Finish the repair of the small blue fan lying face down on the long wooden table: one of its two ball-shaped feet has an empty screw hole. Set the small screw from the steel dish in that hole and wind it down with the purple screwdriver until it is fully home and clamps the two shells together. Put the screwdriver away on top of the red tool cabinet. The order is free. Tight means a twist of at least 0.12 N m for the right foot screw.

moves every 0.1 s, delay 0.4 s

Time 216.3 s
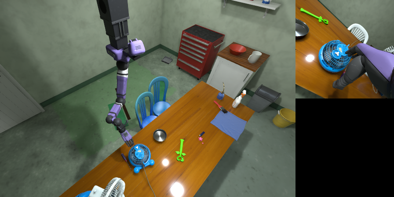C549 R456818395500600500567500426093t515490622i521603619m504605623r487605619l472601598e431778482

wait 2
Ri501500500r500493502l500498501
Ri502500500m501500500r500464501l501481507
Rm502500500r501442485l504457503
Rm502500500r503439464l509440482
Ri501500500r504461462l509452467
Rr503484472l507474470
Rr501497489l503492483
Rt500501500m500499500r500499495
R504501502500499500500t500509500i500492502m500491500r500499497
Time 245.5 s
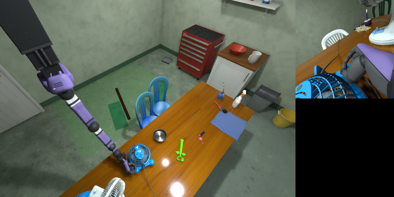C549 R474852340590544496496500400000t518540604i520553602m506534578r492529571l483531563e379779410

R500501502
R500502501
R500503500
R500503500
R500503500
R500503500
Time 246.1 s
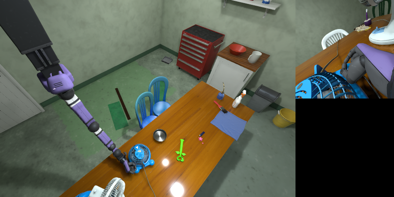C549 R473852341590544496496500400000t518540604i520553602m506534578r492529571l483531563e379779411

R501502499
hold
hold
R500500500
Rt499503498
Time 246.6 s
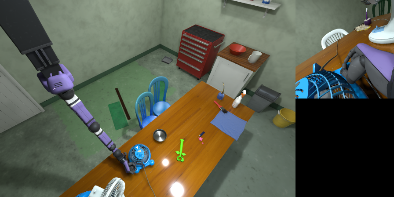C549 R473854340590544496496500400000t518540604i520553602m506534578r492529571l483531563e381777409

hold
hold
R500501500
R500502500
R501503500
R500503500
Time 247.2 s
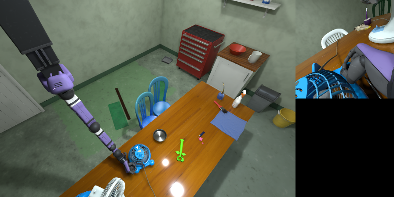C549 R473854340590544496496500400000t517540604i520553603m506534578r492529571l483531563e382777408

R500502500
Re514487490
hold
R501500500t501502499
hold
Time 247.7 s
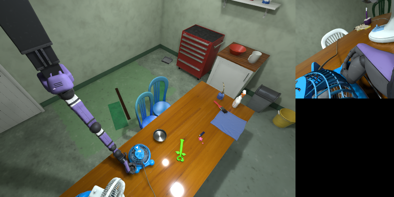C549 R474855340590544496496500400000t517540603i520553602m506534578r492529571l483531563e385774405

hold
hold
hold
hold
hold
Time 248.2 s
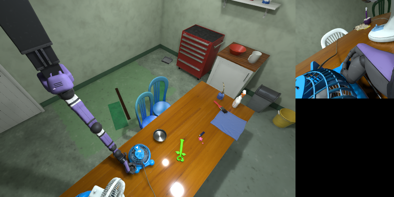C549 R473856341589545496496501400000t517540603i520553602m506534578r492529571l483531563e389771403

hold
Rt500501500i500501500m500500502r500501501l501501502
Rt500499500m500501505r500501503l500500503
Rt500495501i499506502m500501506r500500504l500500504
Rt500493501i499508502m500501505r500501504l500500504
Rm500501503
Rt500498500m500501503r500501502l500501502
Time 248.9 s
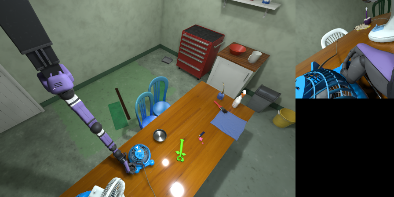C549 R473856341589545496496500400000t517540603i520553602m506534579r492530572l483531564e389771403

Rm500501502r500501502l500501502
hold
Rl500501502
hold
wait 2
R499498498e484514511
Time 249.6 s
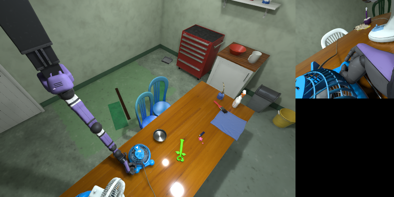C549 R473856341589545496496500400000t517534604i519562604m506536587r492532578l482532570e389771403

R497493497t500495500i499504501
R490487498500499502500t500490501i499509501
R488481496499498503500i499508501
R484479494499495506500i499505500
R482479492499492510500t500499499
R481481492499492511500
R484484493499492510500
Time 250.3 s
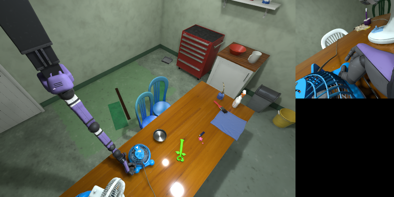C549 R472853340589545497496501400006t517530604i518565605m506536587r492532578l482532570e378779410

R487487495499493508500
R489489495499495506500
R493494498500497504500
R497497499
hold
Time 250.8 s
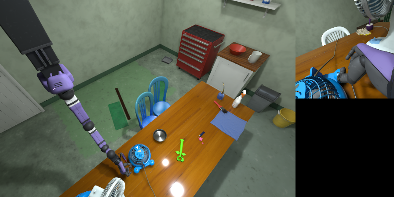C549 R463844337580559506508500400013t517525604i517570605m506536587r492532578l482532570e363786417

hold
hold
Rt500498503i499503504
Rt501492509i498512511
Rt502480516i498524514
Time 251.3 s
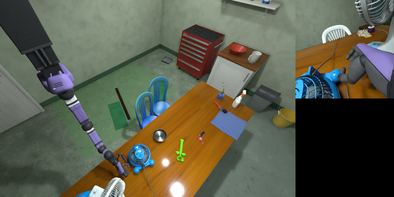C549 R459841336576564510513500401013t517525604i517570605m506536587r492532578l482532570e361786417

Rt498471515i499525510
Rt499473509i500520503
Rt499484502i501510498
Rt500493500
Rt499498500
Rt498503500i500498501
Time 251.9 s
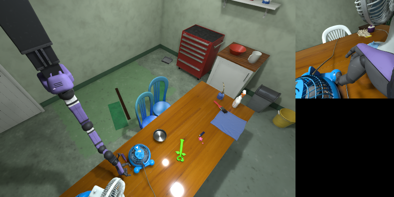C549 R459841336576564510513500401043t519507620i515593620m506536587r492532578l482532570e361786417

R499499502497497503500t498512500i500490503
R496498504494493506500i500489503
R493497507491488510500t499510500i499489503
R491495510489485513500t500511500i500489502
R490494512487482516500t500511500i500488501
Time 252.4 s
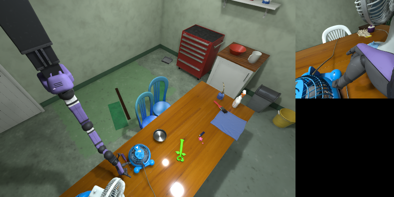C549 R459841336576564510513500401063t516491622i516603619m506536587r492532578l482532570e361786417

R489494513486481518500t500509500i500488501
R490494513486480518500t500506499i500493500
R490494514486480518500t500504500i500495500
R489494514487480518500t500505500i500498500
R490495514487480519500t500506500i500497500
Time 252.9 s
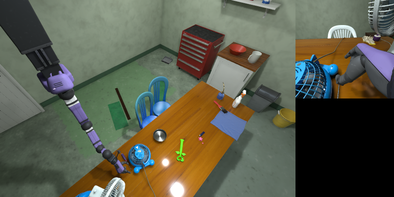C549 R455839340559580513535489407036t515509622i515585623m506536587r492532578l482532570e358787419

R490495513487480519500t500505499i500490499m500500499r500499499
R490496515487480518500t500497500i500498500m499500500
R490498516485480516500t500501500
R491501518483480514500t501509498i501493499m500500499
R492504520481479510500t502525493i503476495m501499496r500499496l501500497
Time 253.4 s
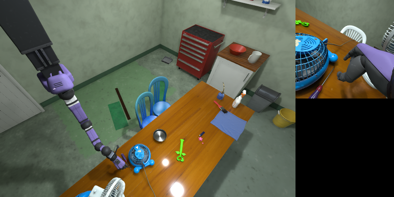C549 R448837347524597506570487430023t515518622i516576623m506536587r492532578l482532570e357788421

R493506520480479506500t499500500i499503500m500500501r499500500l500500501
R493508520479479504500t499493502
R493510520478478502500r500501502l500501502
R494510520478478501500
R493511520478478500500
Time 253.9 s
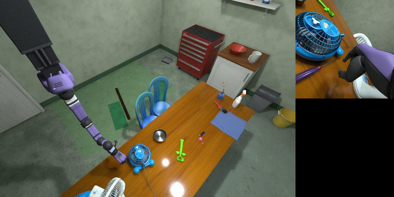C549 R443837355499598481593494463006t516528620i517563622m506536585r492531577l482532570e354789428

R494511520478478500500t500499500
R492512519478479500500
R493516518478479498500
R492522517478479496500
R492527516480481494500
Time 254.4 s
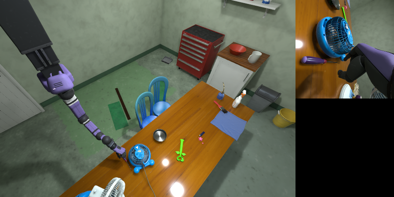C549 R440841365509583445600492505018t515522622i515574623m506536587r492532578l482533570e342791439

R494529513482484492500
R496525509486487492500
R497518506490490494500
R498511504494494496500
R499507503496496498500
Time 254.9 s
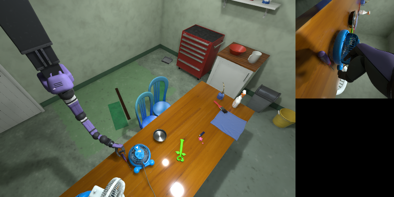C549 R437850373536556425590499543019t515521622i515574623m506536587r492532578l482533570e335790447

R499504502498498499500
R500502500
hold
hold
hold
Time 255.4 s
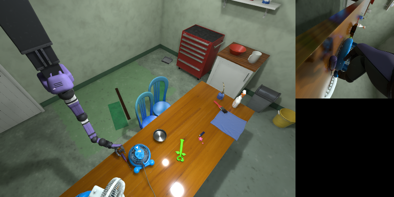C549 R436858377553538424582500557019t515521622i515574623m506536587r492532578l482533570e339791445

R499506499
R499513498
R500516498
R500515499
R500512500
